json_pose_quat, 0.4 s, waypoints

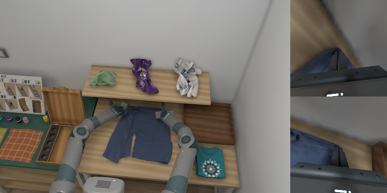R 952 -196 26, 70 14 -70, 21 -98 2, 3. L 954 45 29, 67 -29 -68, 55 -42 72, 5. Base. Camera -268 -207 1637, 64 7 -76, 10 -100 -1
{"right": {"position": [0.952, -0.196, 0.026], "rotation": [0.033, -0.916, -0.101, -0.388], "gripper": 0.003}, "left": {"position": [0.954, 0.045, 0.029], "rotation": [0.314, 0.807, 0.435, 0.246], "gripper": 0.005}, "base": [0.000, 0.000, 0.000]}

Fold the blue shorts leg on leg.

{"right": {"position": [0.953, -0.199, 0.025], "rotation": [0.028, -0.915, -0.092, -0.392], "gripper": 0.015}, "left": {"position": [0.956, 0.050, 0.027], "rotation": [0.308, 0.805, 0.441, 0.249], "gripper": 0.020}}
